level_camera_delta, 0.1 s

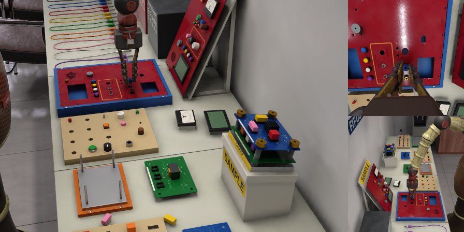R -150 848 1584, 0 100 0, 97 0 23, 16. Base. Camera 1744, 1 54 84, 100 -1 0

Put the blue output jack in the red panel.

R500503499500500500484 B500500500
